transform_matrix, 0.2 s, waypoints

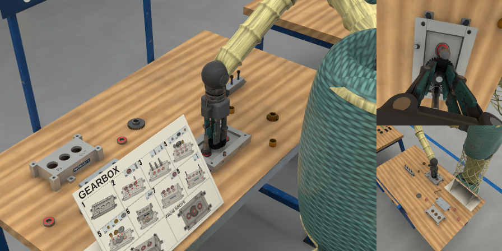R 581 -242 65, 0 0 -100, -96 28 0, 25. Base. Camera -146 1079 1242, 43 -68 -60, -85 -52 -2
matrix: -0.278 -0.961 -0.004 0.581 -0.961 0.278 -0.002 -0.242 0.003 0.004 -1.000 0.065; gripper: 0.025
base: 0.000 0.000 0.000

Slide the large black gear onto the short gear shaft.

matrix: -0.278 -0.961 -0.004 0.581 -0.961 0.278 -0.002 -0.242 0.003 0.003 -1.000 0.060; gripper: 0.015
